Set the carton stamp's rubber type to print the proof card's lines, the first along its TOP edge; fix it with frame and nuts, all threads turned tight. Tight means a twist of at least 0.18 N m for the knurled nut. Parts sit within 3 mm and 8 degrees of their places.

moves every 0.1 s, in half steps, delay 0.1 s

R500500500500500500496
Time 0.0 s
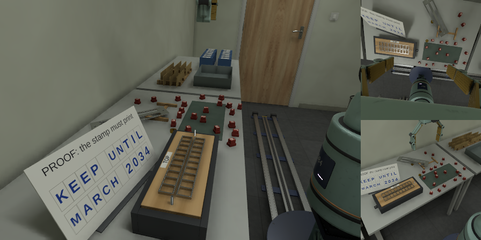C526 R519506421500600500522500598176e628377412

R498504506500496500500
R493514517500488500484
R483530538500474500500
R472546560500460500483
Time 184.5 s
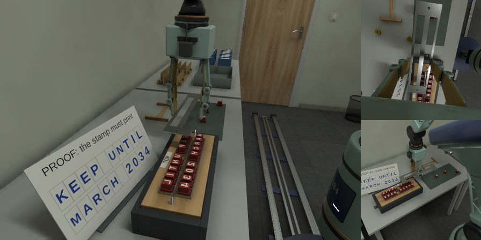C526 R507568408500600503596501473075e579392390

R491500396496496500500
R492502394
R492502394496498500500
R489502395
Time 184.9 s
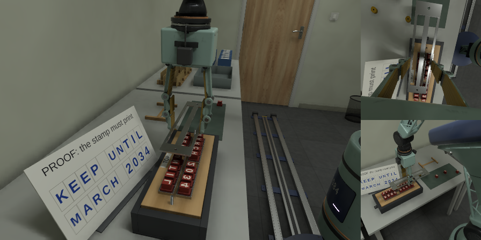C526 R506569385500600503597501475075e578391379

R490502399494498498500
R493510414
R493516435496498500500
R495522464
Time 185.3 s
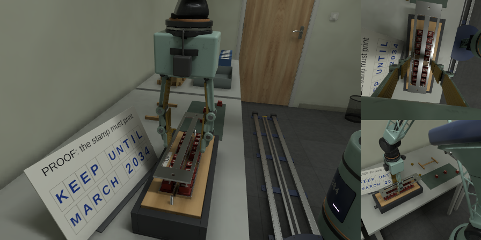C526 R504570364501600503597500477075e576392368

R496522488
R498518499
R498508499
R498502499
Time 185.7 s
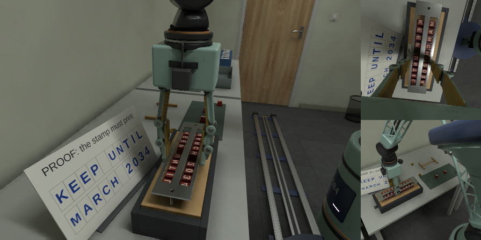C526 R504574360501600501597500477075e573394366

hold
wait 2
R500500500
R502502501
R500504500
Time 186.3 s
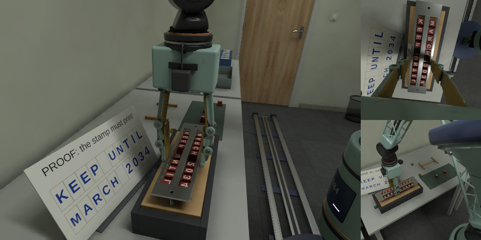C526 R504575360500600501597500477075e572395366

R500504500
R500506500
R500508500
R500508500
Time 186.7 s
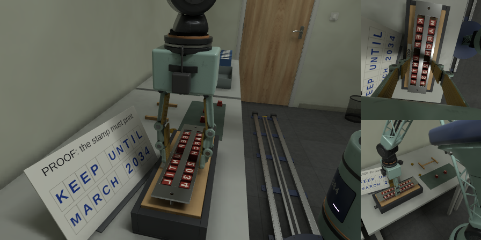C526 R504576360500600501597500477075e571395366

R500508500
R500510500
R500512500
R500510500
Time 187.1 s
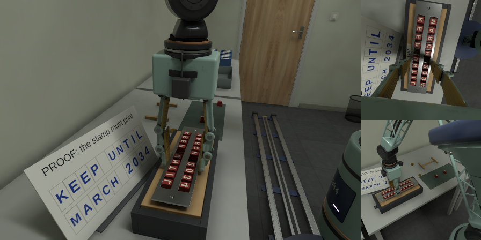C526 R504578360500600501597500477075e570396366

hold
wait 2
R500502500500500500511
hold
hold
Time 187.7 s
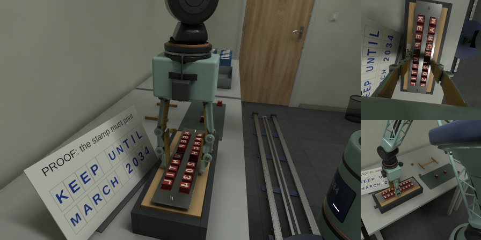C526 R504579360500600501597500477075e569397366

hold
hold
hold
hold
hold
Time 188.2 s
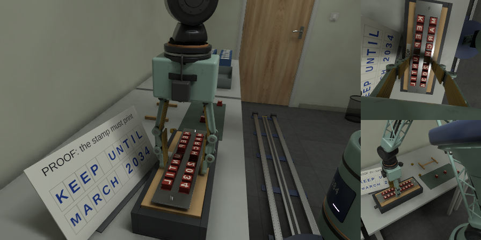C526 R504580360500600501597500477086e568397366

R500484500
R500466506500502500494
R496454533500514500500
R489456567500530500486
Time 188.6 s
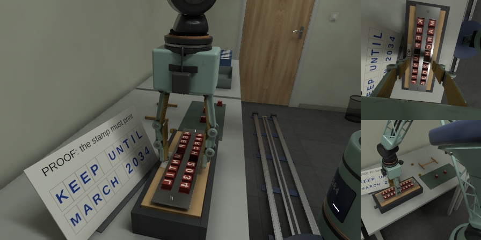C526 R503575361500600501597500476080e571395366

R486472602498546499500
R484492625500556500489
R479506636500560500500
R481506636503562499489
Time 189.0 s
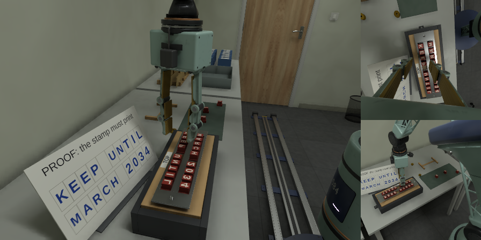C526 R500570384500600499582499443060e575393378

R480506638504562500500
R481504636504562500487
R482504639506562500500
R483510633506558500493
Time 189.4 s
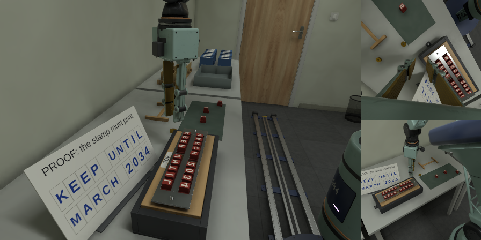C526 R496570413500600497547497412039e571396394

R484534612506550500500
R487560587506540500500
R492578548506522500500
R500574517
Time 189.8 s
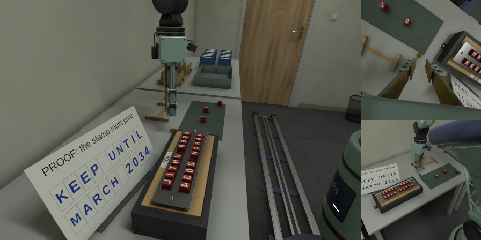C526 R493579436501600497515497401034e565403408

R499558502
R498538499506500502500
R501520498
R501512498502500501500
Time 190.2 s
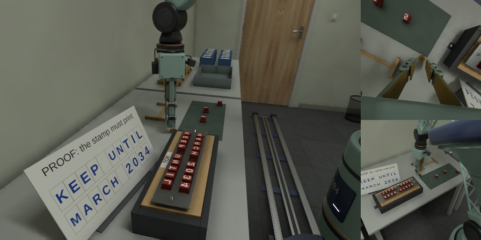C526 R493590436500600499514499401034e557409412

hold
hold
hold
hold
R500506500500500496500
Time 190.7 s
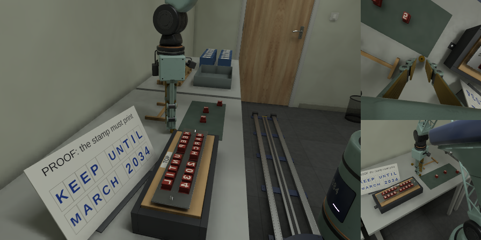C526 R493591436500600500514500401034e556410412

R500514500498500493500
R498522499496500488500
R498522499497500486500
R498520499498500489500
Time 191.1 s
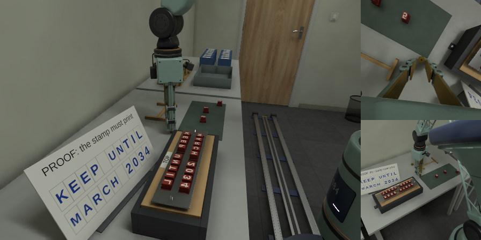C526 R493594436505600498514498401034e552413413

R500512500498500493500
R502504501
R500502500
hold
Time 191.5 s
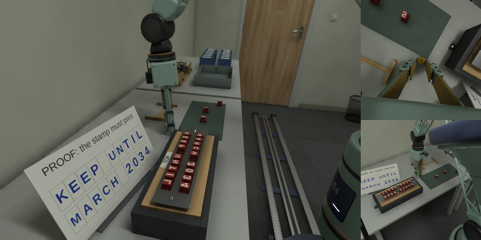C526 R493596436512599497514495401034e548417414

R500500500500500500486
hold
hold
hold
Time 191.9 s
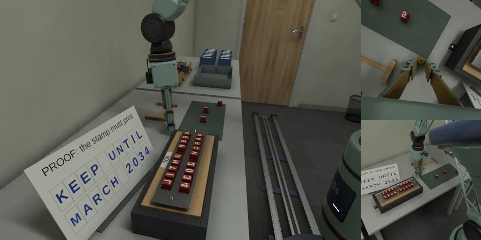C526 R493596436511599497514495401025e548417414

hold
hold
R500500500500500500493
R500500500500500500504
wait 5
R500484500
R500466500500498500500
R501440496500486500500
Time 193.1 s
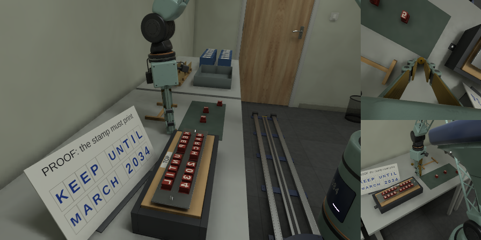C526 R493596436511599497514495401025e549416414

R503428493497470501500
R507442488493448502500
R508468486491428501500
R507486483491420501500
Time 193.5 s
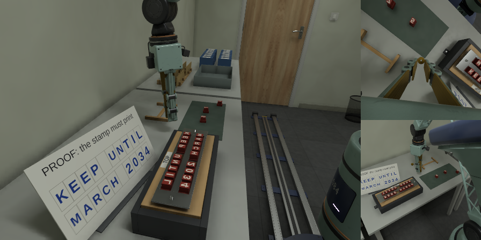C526 R494582435510599498536494407025e557409410

R509490482491420501500
R509494482492420503500
R508496484492420503500
R508494484492420503500
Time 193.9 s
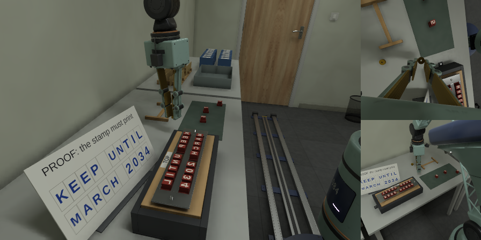C526 R495580431510599498583491446025e560406407

R508494484493420502500
R511494483493420502500
R508496484493420502500
R508494484492420503500
